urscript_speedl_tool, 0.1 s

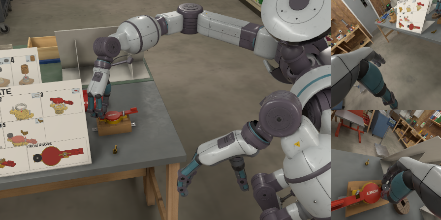R -245 842 1263, 0 100 -3, -37 -3 -93, 18, tips 21 38 153, 34 76 154, 8 76 153. L 120 660 676, 0 100 0, 100 0 1, 119, tips 21 14 152, 30 -130 154, 6 -130 154. Base. Camera 925, 0 55 83, 100 0 0

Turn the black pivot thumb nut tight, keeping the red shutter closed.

speedl(in_tool([0.003, -0.002, 0.002, 0.00, -0.04, 1.14]), a=5) # right
rq_move(248) # right
set_thumb([0.000, 0.000, 0.000]) # right
set_index([0.000, 0.000, 0.000]) # right
set_middle([0.000, 0.000, 0.000]) # right
speedl(in_tool([0.000, 0.000, 0.000, 0.00, 0.00, 0.00]), a=5) # left
rq_move(0) # left
set_thumb([0.000, 0.000, 0.000]) # left
set_index([0.000, 0.000, 0.000]) # left
set_middle([0.000, 0.000, 0.000]) # left
set_base([0.000, 0.000, 0.00])
